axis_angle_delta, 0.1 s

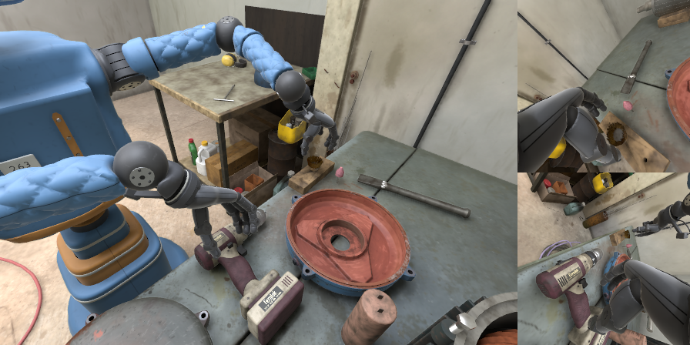R 598 185 944, 53 -6 -85, -15 97 -17, 61, tips 17 8 124, 27 86 125, 6 86 125, -16 86 121. L 540 576 946, 0 0 -100, -34 -94 0, 72, tips 17 -3 123, 28 -91 124, 6 -91 125, -13 -40 67. Camera 838 18 1352, -54 55 -64, 71 70 1

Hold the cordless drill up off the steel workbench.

right position: 0.5 0.1 -1.3; rotation: 0.39 0.43 -0.82 15.9; gripper: 6.2; thumb: 0.0 0.0 0.0; index: 0.0 0.0 0.0; middle: 0.0 -0.1 0.0; ring: 0.0 0.0 0.0
left position: 0.0 0.0 -0.4; rotation: -0.49 0.36 -0.80 0.1; gripper: 7.2; thumb: 0.0 0.0 0.0; index: 0.0 0.0 0.0; middle: 0.0 0.0 0.0; ring: 0.0 0.0 0.0
